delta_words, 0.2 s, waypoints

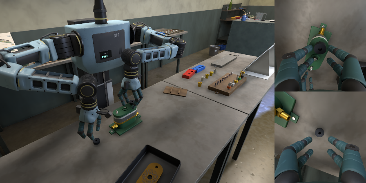R -203 488 526, -11 99 2, -20 0 -98, 37, tips 19 -27 131, 19 27 131, -19 27 131, -19 -27 131. L -39 436 664, -5 99 -9, 88 0 -48, 35, tips 18 25 131, 19 -26 131, -19 -25 131, -19 25 131. Base. Camera 554, -1 49 87, 100 2 0

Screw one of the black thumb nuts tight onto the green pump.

R right 0t500500500i500500500m500500500r500500500 L right 10 up 1 near 2 ccw 36t500501501i500500500m500500500r500500499 B500500500
